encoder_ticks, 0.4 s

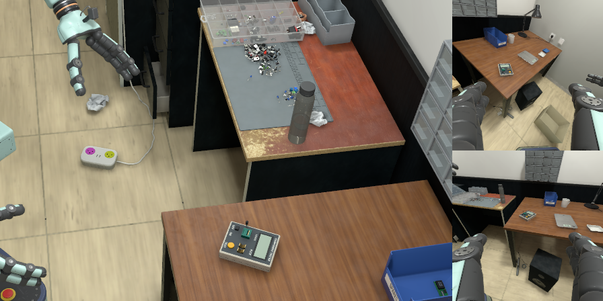R joints -13 24 -14 135 92 50 -83, 543 -14 290, 44 79 -42, 87 -49 -2, 152, tips 0 -92 177, 15 90 178, -15 90 178. L joints -11 -41 -32 144 -14 23 66, 397 387 411, 81 -17 -56, 2 -95 32, 152, tips 0 92 177, 15 -91 178, -15 -91 178. Torso joints 501. Camera 1372 -558 1593, -37 58 -72, 79 61 8
1899,2317,1889,3584,3097,2619,1099,152,0,-92,177,15,90,178,-15,90,178,1927,1579,1686,3688,1894,2312,2802,152,0,92,177,15,-91,178,-15,-91,178,501

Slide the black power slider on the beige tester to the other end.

1900,2318,1888,3584,3096,2620,1100,152,0,-92,177,15,90,178,-15,90,178,1932,1604,1692,3694,1900,2277,2814,152,0,85,180,15,-85,180,-15,-85,180,501
